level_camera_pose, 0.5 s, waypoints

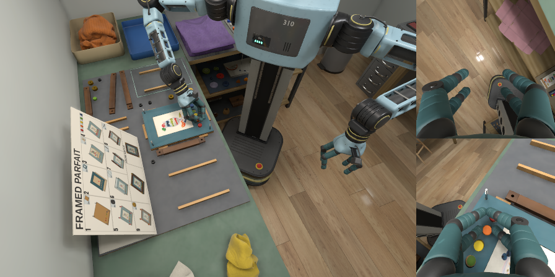R -41 803 625, 51 75 -43, -65 0 -76, 0, tips 19 -5 131, 19 8 131, -19 18 131, -19 -12 131. L 426 707 350, -5 98 -19, -97 0 26, 56, tips 19 36 131, 19 -36 131, -19 -36 131, -19 36 131. Base. Camera 1636, 0 84 54, 100 1 0
R490701406551575457435500424000t500500500i500500500m500500500r500500500 L607677337495598481403500526056t500500500i500500500m500500500r500500500 B500500500

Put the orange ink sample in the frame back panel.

R490701406551575457435500424025t500485500i500513500m500503500r500491500 L606677337495598481403500526056t500501500r500500499
